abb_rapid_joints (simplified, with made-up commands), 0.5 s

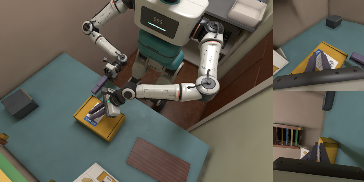R joints 47 38 -91 118 -38 -83 7, 541 -122 103, 99 1 -10, -10 0 -99, 10. L joints 86 22 -99 83 -121 36 39, 651 -36 110, 58 -48 -66, -64 -77 -1, 20. Torso joints 336. Base. Camera 733 247 794, -42 -23 -88, -57 82 6
T_ROB_R: MoveAbsJ [46.8,37.8,-91.3,118.0,-38.5,-82.6,6.7], v10, fine, tool0;
T_ROB_R: g_MoveTo 10.0;
T_ROB_L: MoveAbsJ [86.4,21.7,-99.3,83.1,-121.3,36.1,38.5], v10, fine, tool0;
T_ROB_L: g_MoveTo 20.4;
Set_torso [335.8];
Set_base [0.0,0.0,0.0];

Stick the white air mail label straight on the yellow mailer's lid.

T_ROB_R: MoveAbsJ [46.9,42.2,-91.3,119.7,-38.7,-80.5,8.4], v50, fine, tool0;
T_ROB_L: MoveAbsJ [83.6,22.3,-99.5,85.1,-126.8,36.1,42.4], v50, fine, tool0;
Set_base [0.1,0.0,0.0];
